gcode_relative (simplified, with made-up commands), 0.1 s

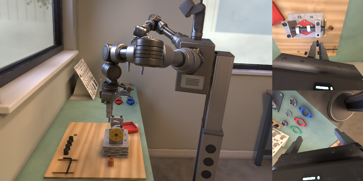R 445 -218 1146, 0 0 -100, -92 40 0, 110. L 408 458 1087, 1 0 -100, -2 100 0, 11. Base. Camera 88 1431 1533, 19 -93 -30, -97 -22 6

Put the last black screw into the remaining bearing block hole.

T2 G91 G1 X-1.3 Y0.1 Z-2.8 A-0.2 B0.2 C0.8 S0.0
